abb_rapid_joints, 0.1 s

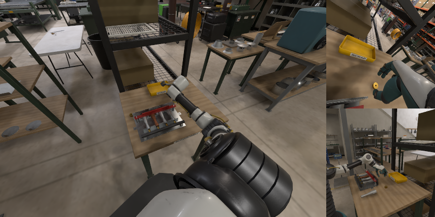R joints 13 43 85 11 -67 48, 486 -581 117, 9 -8 -99, 68 -73 12, 41, tips 15 19 124, 24 75 126, 6 75 125, -10 41 64, -22 40 59. Torso joints 440. Base. Head -42 47. Camera 51 -60 682, 50 -46 -73, -67 -74 0
MoveAbsJ [12.7,42.8,85.5,11.1,-67.5,47.8], vmax, fine, tool0;
g_MoveTo 41.4;
Set_thumb [15.3,18.9,124.0];
Set_index [23.6,75.4,125.6];
Set_middle [6.2,75.2,125.2];
Set_ring [-9.9,40.9,63.7];
Set_little [-21.7,39.6,58.7];
Set_torso [439.6];
Set_base [0.0,0.0,0.0];
Set_head [-42.4,47.0];

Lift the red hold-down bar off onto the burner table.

MoveAbsJ [6.2,41.2,96.2,8.0,-65.9,47.9], vmax, fine, tool0;
g_MoveTo 41.6;
Set_thumb [15.4,18.7,124.0];
Set_index [23.7,76.0,125.7];
Set_middle [6.2,75.9,125.4];
Set_ring [-9.9,40.9,65.2];
Set_little [-21.5,39.5,59.1];
Set_base [0.2,0.1,0.0];
